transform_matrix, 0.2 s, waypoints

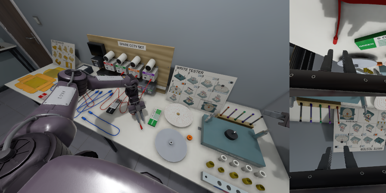R 554 -361 315, 76 20 -61, -26 97 0, 26. L 435 199 62, -42 -50 -76, 77 -64 0, 21. Base. Head 24 46. Camera 129 31 659, 63 28 -72, 41 -91 0
right matrix: -0.594 -0.255 0.763 0.554 -0.154 0.967 0.204 -0.361 -0.789 0.003 -0.614 0.315; gripper: 0.026
left matrix: 0.484 0.769 -0.418 0.435 0.585 -0.639 -0.499 0.199 -0.651 -0.003 -0.759 0.062; gripper: 0.021
base: 0.000 0.000 0.000
head: 0.417 0.804

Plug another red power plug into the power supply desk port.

right matrix: -0.594 -0.256 0.763 0.554 -0.154 0.967 0.204 -0.361 -0.789 0.003 -0.614 0.315
left matrix: 0.528 0.722 -0.447 0.427 0.552 -0.692 -0.465 0.199 -0.645 -0.001 -0.764 0.055
